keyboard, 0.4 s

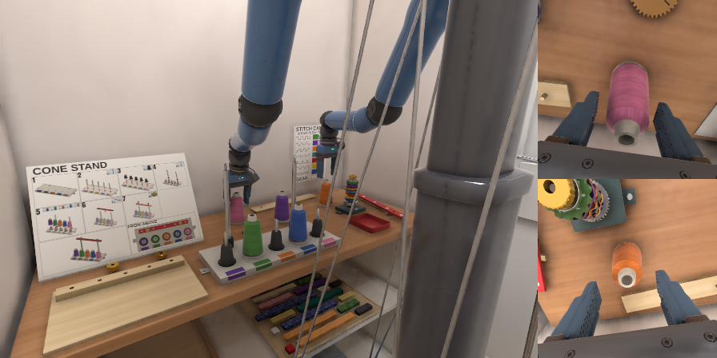R 245 285 1177, 0 100 0, -85 0 -53, 68. L -119 346 997, -11 98 18, -85 0 -53, 68. Base. Camera 424, 0 25 97, 100 0 0

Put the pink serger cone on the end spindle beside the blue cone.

L> f7
